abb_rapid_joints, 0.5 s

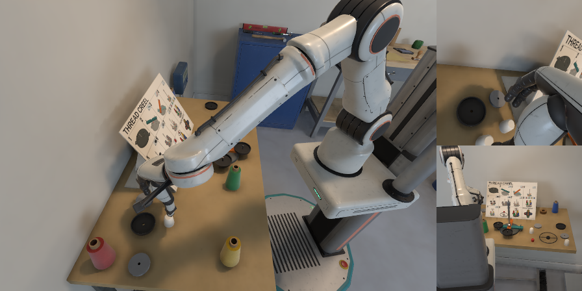R joints -17 34 94 -64 60 87, 699 64 99, -3 -1 -100, 56 -83 -1, 85, tips 22 13 177, 34 120 178, 9 119 178, -14 57 94, -31 56 85. Torso joints 508. Base. Camera 634 458 666, -18 -72 -66, -98 18 8
MoveAbsJ [-16.6,34.3,94.3,-63.5,60.0,86.5], vmax, fine, tool0;
g_MoveTo 85.1;
Set_thumb [21.5,13.1,176.9];
Set_index [33.9,119.6,178.0];
Set_middle [9.2,119.4,178.2];
Set_ring [-14.0,57.1,93.7];
Set_little [-30.7,55.9,84.5];
Set_torso [508.0];
Set_base [0.0,0.0,0.0];

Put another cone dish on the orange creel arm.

MoveAbsJ [-14.6,42.4,89.5,-64.5,42.3,83.2], vmax, fine, tool0;
g_MoveTo 85.2;
Set_thumb [21.6,13.2,176.9];
Set_index [33.9,119.8,178.0];
Set_middle [9.2,119.5,178.2];
Set_ring [-14.0,57.0,93.1];
Set_little [-30.5,55.9,84.7];
Set_base [0.1,0.0,0.0];
